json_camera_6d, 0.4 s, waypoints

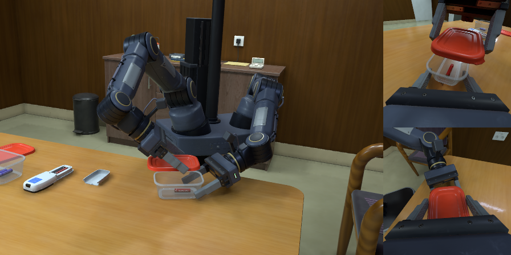R -28 88 959, 73 62 29, 12 31 -94, 93. L 2 161 979, -86 46 -23, -40 -30 87, 76. Camera 468, 5 -95 -30
{"right": {"position": [-0.028, 0.088, 0.959], "rotation": [0.673, -0.725, -0.147, 0.123, 0.305, -0.944], "gripper": 0.093}, "left": {"position": [0.002, 0.161, 0.979], "rotation": [-0.331, -0.837, -0.436, -0.397, -0.296, 0.869], "gripper": 0.076}}

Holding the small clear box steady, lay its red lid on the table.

{"right": {"position": [-0.037, 0.074, 0.962], "rotation": [0.672, -0.725, -0.148, 0.125, 0.308, -0.943], "gripper": 0.086}, "left": {"position": [0.003, 0.161, 0.979], "rotation": [-0.332, -0.836, -0.437, -0.398, -0.296, 0.868], "gripper": 0.070}}
